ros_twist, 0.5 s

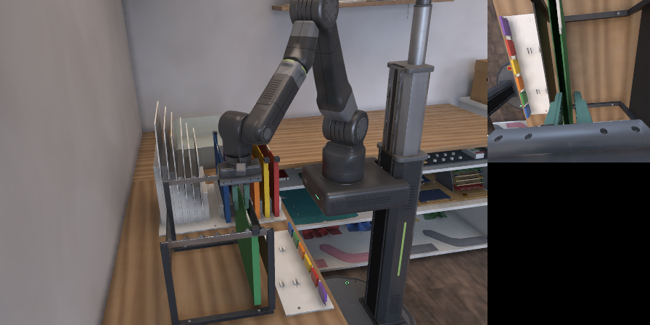R 461 247 230, 0 0 -100, 100 0 0, 17. Base. Camera 592 1194 766, -14 -91 -40, -98 17 -5

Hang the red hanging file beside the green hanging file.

twist: {linear: {x: 0.000, y: -0.003, z: 0.064}, angular: {x: 0.00, y: 0.00, z: 0.00}}
gripper: {position: 0.020}
cmd_vel: {linear: {x: 0.000, y: 0.000}, angular: {z: 0.000}}
